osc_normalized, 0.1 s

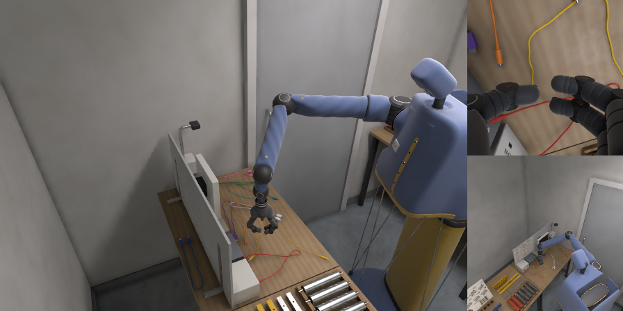R 776 23 106, -5 3 -100, -99 9 5, 12, tips 0 -18 158, 15 16 160, -15 17 160. Base. Camera 956 1218 1389, -3 -83 -56, -100 6 -3

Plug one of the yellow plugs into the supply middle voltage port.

[0.037, 0.006, -0.052, 0.005, -0.025, 0.158, 0.84, 0.000, 0.000, 0.000, 0.000, 0.000, 0.000, 0.000, 0.000, 0.000, 0.000, 0.000, 0.000]
